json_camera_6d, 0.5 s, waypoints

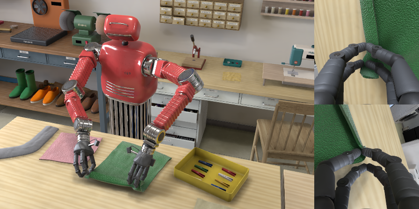R -328 310 1545, 12 89 -44, -48 -34 -81, 0, tips 17 -17 145, 18 -1 144, -18 4 147, -18 -5 148. L -99 342 1488, -37 92 9, 33 4 94, 0, tips 18 4 146, 18 -5 147, -18 -12 144, -18 5 143. Camera 1074, 2 -87 -49
{"right": {"position": [-0.328, 0.310, 1.545], "rotation": [0.870, -0.309, -0.384, -0.478, -0.339, -0.810], "gripper": 0.000, "thumb": [0.017, -0.017, 0.145], "index": [0.018, -0.001, 0.144], "middle": [-0.018, 0.004, 0.147], "ring": [-0.018, -0.005, 0.148]}, "left": {"position": [-0.099, 0.342, 1.488], "rotation": [-0.867, -0.381, 0.321, 0.332, 0.040, 0.943], "gripper": 0.000, "thumb": [0.018, 0.004, 0.146], "index": [0.018, -0.005, 0.147], "middle": [-0.018, -0.012, 0.144], "ring": [-0.018, 0.005, 0.143]}}

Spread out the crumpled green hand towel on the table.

{"right": {"position": [-0.339, 0.330, 1.534], "rotation": [0.877, -0.299, -0.377, -0.471, -0.380, -0.796], "gripper": 0.000, "thumb": [0.018, 0.008, 0.132], "index": [0.018, -0.035, 0.118], "middle": [-0.018, -0.036, 0.116], "ring": [-0.018, 0.036, 0.116]}, "left": {"position": [-0.108, 0.361, 1.478], "rotation": [-0.873, -0.353, 0.338, 0.337, 0.067, 0.939], "gripper": 0.000, "thumb": [0.018, -0.024, 0.127], "index": [0.018, 0.036, 0.116], "middle": [-0.018, 0.020, 0.124], "ring": [-0.018, -0.025, 0.123]}}
